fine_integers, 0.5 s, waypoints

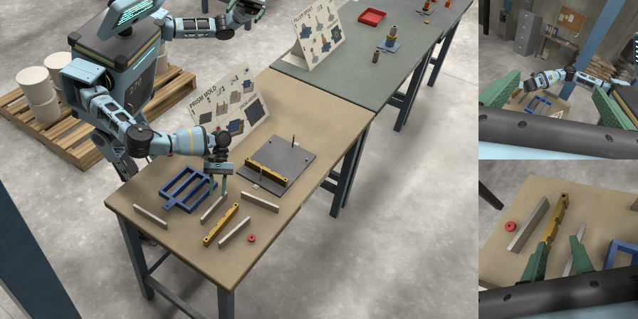R 610 -346 967, 23 -70 -68, -95 -31 0, 34. L 493 195 1413, 0 -100 -7, -99 -1 15, 110. Base. Camera 1073 -1308 2278, -25 64 -73, 93 37 1
61001,-34644,96747,20360,-14792,8882,3393,49281,19525,141302,13359,-11441,10681,11000,0,0,0

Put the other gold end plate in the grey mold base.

57837,-40899,93234,18045,-17143,7542,3393,49251,19502,141353,13358,-11449,10683,11000,-25,-2,0
